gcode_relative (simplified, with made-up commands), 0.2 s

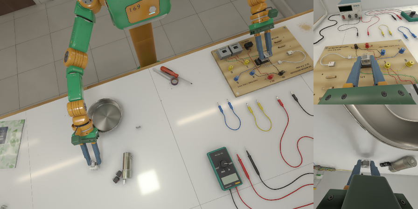R 596 -375 20, 71 -18 -68, 23 97 -1, 27. L 422 439 43, 82 -1 -57, -1 -100 1, 26. Camera 720 -94 724, -35 3 -94, 32 94 -9

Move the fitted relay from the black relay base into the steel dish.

T1 G91 G1 X-11.4 Y12.7 Z31.4 A-4.3 B1.0 C4.8 S0.0
T2 G91 G1 X-0.8 Y-0.6 Z17.7 A0.0 B0.0 C0.0 S0.0
